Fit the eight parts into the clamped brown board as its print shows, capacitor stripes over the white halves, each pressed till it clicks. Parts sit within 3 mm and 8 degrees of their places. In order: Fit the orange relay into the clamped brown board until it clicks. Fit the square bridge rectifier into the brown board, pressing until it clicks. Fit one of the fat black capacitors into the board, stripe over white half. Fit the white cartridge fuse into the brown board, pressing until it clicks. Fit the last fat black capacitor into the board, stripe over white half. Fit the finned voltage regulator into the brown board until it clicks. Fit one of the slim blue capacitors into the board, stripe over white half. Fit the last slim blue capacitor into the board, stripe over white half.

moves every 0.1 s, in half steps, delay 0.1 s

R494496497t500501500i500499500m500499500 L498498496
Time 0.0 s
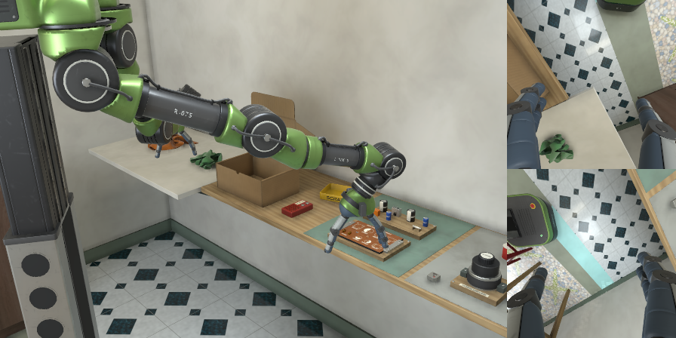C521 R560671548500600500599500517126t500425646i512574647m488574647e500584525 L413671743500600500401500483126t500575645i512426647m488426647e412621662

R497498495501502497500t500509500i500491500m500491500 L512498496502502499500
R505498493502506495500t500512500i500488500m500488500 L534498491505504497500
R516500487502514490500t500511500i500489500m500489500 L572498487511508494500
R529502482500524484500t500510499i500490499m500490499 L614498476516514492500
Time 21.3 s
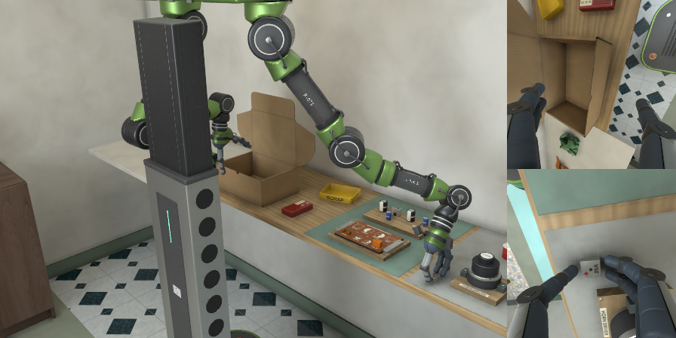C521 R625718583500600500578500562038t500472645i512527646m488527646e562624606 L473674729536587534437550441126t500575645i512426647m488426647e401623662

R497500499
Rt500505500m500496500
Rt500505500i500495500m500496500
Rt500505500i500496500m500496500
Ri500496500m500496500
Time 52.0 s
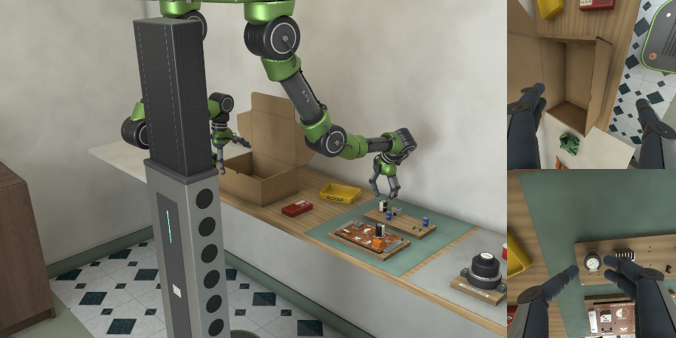C521 R611704694500600500566500425035t500473645i512525646m488526646e551627637 L473674729536587534437550441126t500575645i512426647m488426647e401623662

R497536499
R497536499
R497526499
hold
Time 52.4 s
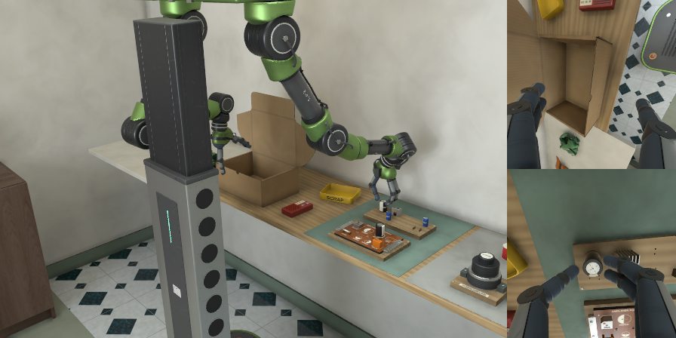C521 R611708694500600500566500425035t500473645i512525646m488526646e552626638 L473674729536587534437550441126t500575645i512426647m488426647e401623662

hold
hold
hold
Rt500504500i500496500m500496500
hold
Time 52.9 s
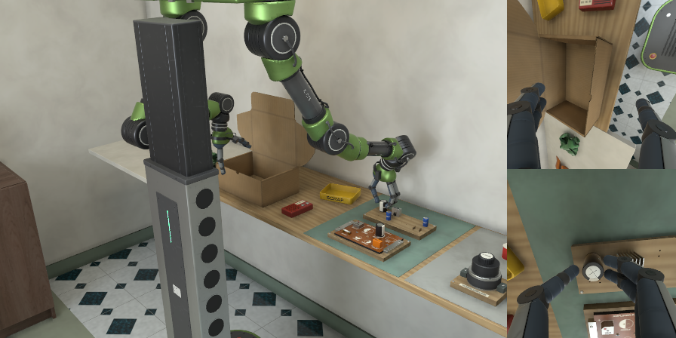C521 R611710694500600500566500425034t500474645i512525646m488525646e552626638 L473674729536587534437550441126t500575645i512426647m488426647e401623662

Rt500504500i500496500m500496500
Rt500504500i500496500m500496500
Rt500504500i500496500m500496500
Rt500504500i500496500m500496500
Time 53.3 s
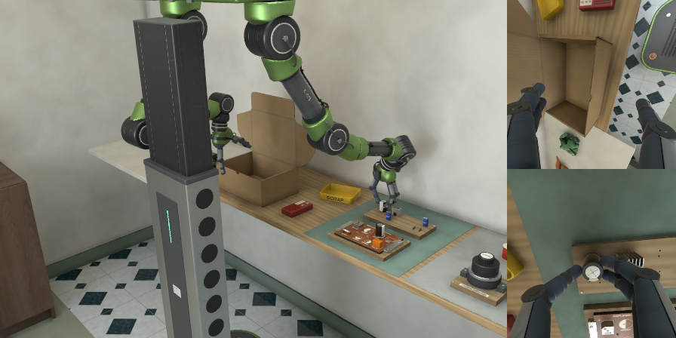C521 R611710694500600500566500425025t500479645i512520647m488520646e552626638 L473674729536587534437550441126t500575645i512426647m488426647e401623662

Rt500502500i500499500m500499500
Rt500505498i500497499m500497499
Rt500509497i500494498m500494498
Ri500493498
R499494498t500509497i500492498m500492498
R499476498
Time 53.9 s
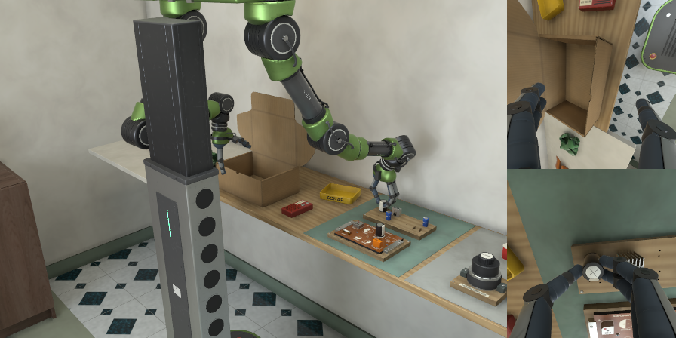C521 R611710694500600500566500425022t500480645i512520647m488520646e552626638 L473674729536587534437550441126t500575645i512426647m488426647e401623662

R496456493500506500500
R483450468500536500500
R467456438500568500500
R452472410498598501500
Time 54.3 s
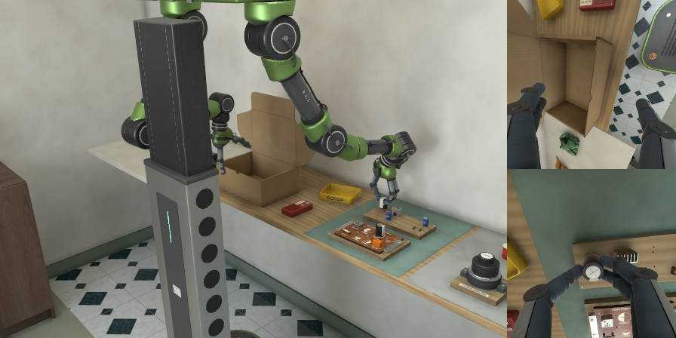C521 R611706693500600500563500422022t500480645i512519647m488519647e550628636 L473674729536587534437549441126t500575645i512426647m488426647e401623662

R445482396499612498500
R442490391499620498500
R442494391499622498500
R442496391500624500500
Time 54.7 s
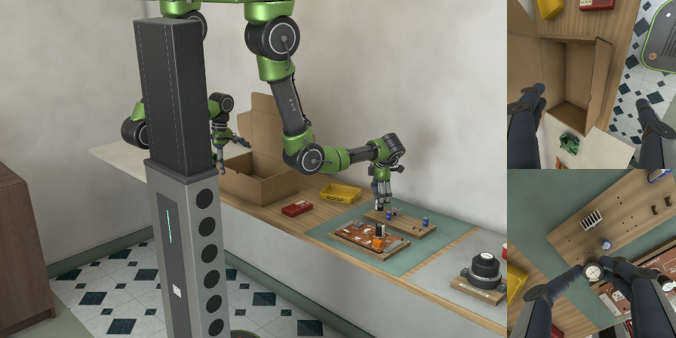C521 R602702676500600499507499400022t500480645i512519647m488519647e524638620 L473673729536587534437550441126t500575645i512426647m488426647e401623662

R443498392500622500500
R446498398500616500500
R450500406500606500500
R463512431500578500500
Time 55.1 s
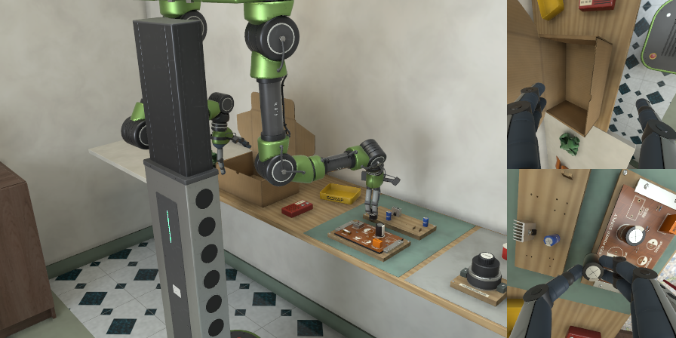C521 R594702660499600499446498416022t500480645i512519647m488519647e504639611 L473674729536587534437550441126t500575645i512426647m488426647e401623662

R477524458500548500500
R491524482
hold
R499506498497502499500
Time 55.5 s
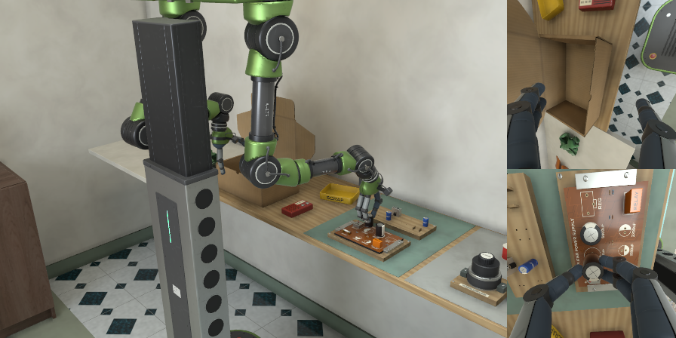C521 R590705653499600499426499433022t500480645i512519647m488519647e499638608 L473673729536587534437550441126t500575645i512426647m488426647e401623662

hold
hold
hold
R500504500
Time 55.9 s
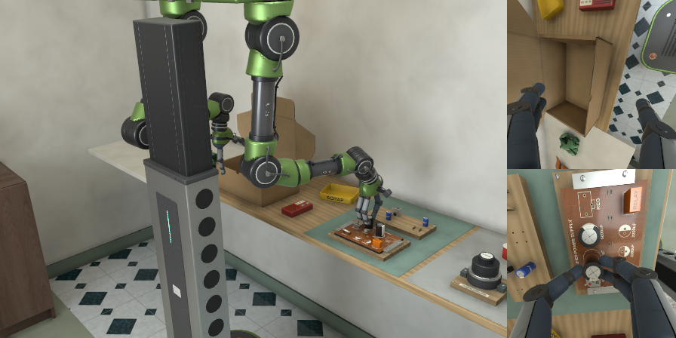C521 R590705653499600498425498434022t500480645i512519647m488519647e499638608 L473674729536587534437550441126t500575645i512426647m488426647e401623662

R500508500499502503500
R500512500
R500512500
R500512500
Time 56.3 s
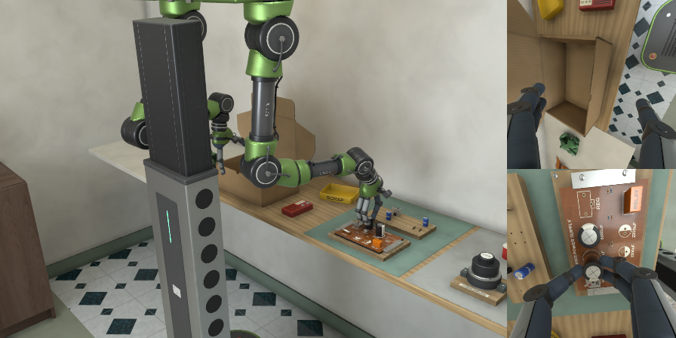C521 R590706653498600498425497434022t500480645i512519647m488519647e500638609 L473673729536587534437550441126t500575645i512426647m488426647e401623662

hold
hold
R499502498
hold
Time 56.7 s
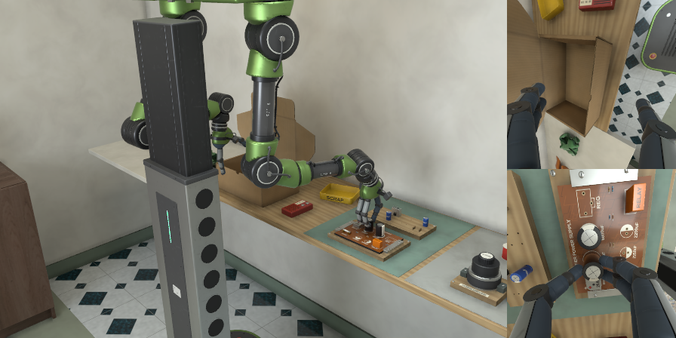C521 R590708653498600498424497435022t500480645i512519647m488519647e500639609 L473674729536587534437550441126t500575645i512426647m488426647e401623662

hold
hold
R498506501t500512496i500489496m500489496
R498512501t500524489i500480491m500480491
R500522500t500535479i500470485m500470485
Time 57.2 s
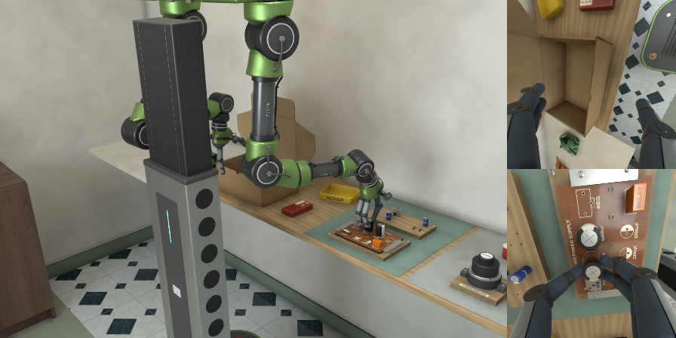C521 R590709653498600498424497435021t500481645i512519646m488519646e500639609 L473674729536587534437550441126t500575645i512426647m488426647e401623662

R499528498t500535478i500470485
R499534498t500534480m500470486
R497536499t500534479i500470486m500470486
R497536499t500534480
